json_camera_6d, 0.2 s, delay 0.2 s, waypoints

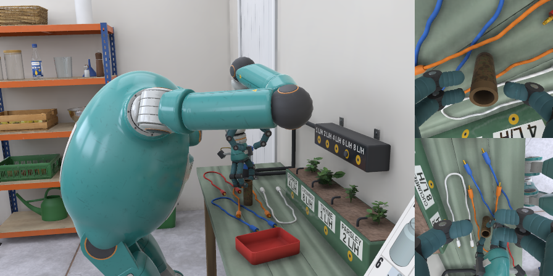R 123 35 1155, 10 96 25, -99 10 0, 24, tips 0 -21 129, 12 20 131, -12 20 131. L 133 161 1324, 20 98 9, 50 -18 84, 43, tips 0 31 129, 12 -29 131, -12 -29 131. Base. Camera 497, -3 -98 -20
{"right": {"position": [0.123, 0.035, 1.155], "rotation": [0.024, 0.253, -0.967, -0.995, 0.100, 0.001], "gripper": 0.024, "thumb": [0.000, -0.021, 0.129], "index": [0.012, 0.020, 0.131], "middle": [-0.012, 0.020, 0.131]}, "left": {"position": [0.133, 0.161, 1.324], "rotation": [-0.842, 0.120, 0.527, 0.503, -0.183, 0.845], "gripper": 0.043, "thumb": [0.000, 0.031, 0.129], "index": [0.012, -0.029, 0.131], "middle": [-0.012, -0.029, 0.131]}, "base": [0.000, 0.000, 0.000]}

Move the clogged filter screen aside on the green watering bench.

{"right": {"position": [0.124, 0.034, 1.155], "rotation": [0.025, 0.253, -0.967, -0.995, 0.104, 0.002], "gripper": 0.024, "thumb": [0.000, -0.022, 0.129], "index": [0.012, 0.020, 0.131], "middle": [-0.012, 0.020, 0.131]}, "left": {"position": [0.134, 0.165, 1.324], "rotation": [-0.841, 0.122, 0.526, 0.502, -0.183, 0.845], "gripper": 0.029, "thumb": [0.000, 0.025, 0.130], "index": [0.012, -0.021, 0.131], "middle": [-0.012, -0.021, 0.131]}, "base": [-0.001, 0.000, 0.000]}
